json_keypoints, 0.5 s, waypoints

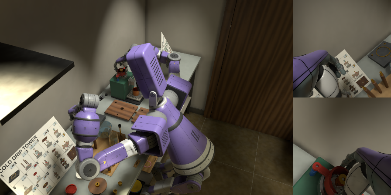R 567 -463 221, 0 0 -100, 100 -1 0, 64, tips 15 6 124, 24 84 125, 6 85 125, -11 43 56. L 418 250 384, 0 0 -100, -99 15 0, 43, tips 15 -18 124, 24 -75 126, 6 -76 125, -10 -40 66. Base. Camera -247 980 1313, 30 -71 -64, -92 -39 1
{"right": {"points": [566.4, -462.5, 340.7, 524.8, -462.4, 220.5, 608.8, -463.4, 220.8], "thumb": [15.4, 5.5, 124.4], "index": [23.5, 84.4, 125.3], "middle": [6.0, 84.5, 125.3], "ring": [-10.7, 42.9, 55.6]}, "left": {"points": [418.0, 250.7, 504.4, 387.4, 255.0, 384.3, 449.4, 245.7, 384.5], "thumb": [14.6, -17.7, 124.0], "index": [23.6, -75.1, 125.6], "middle": [6.1, -75.6, 125.1], "ring": [-9.9, -40.2, 66.2]}, "base": [0.0, 0.0, 0.000]}

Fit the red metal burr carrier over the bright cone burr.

{"right": {"points": [566.2, -462.6, 331.3, 531.9, -462.6, 211.2, 601.1, -463.5, 211.4], "thumb": [15.8, 25.6, 122.9], "index": [22.5, 75.5, 124.9], "middle": [6.0, 73.2, 123.9], "ring": [-10.8, 42.9, 55.5]}, "left": {"points": [417.9, 250.7, 504.4, 387.6, 255.0, 384.3, 449.0, 245.8, 384.5], "thumb": [14.7, -18.6, 124.0], "index": [23.6, -74.5, 125.6], "ring": [-9.9, -40.2, 66.3]}}
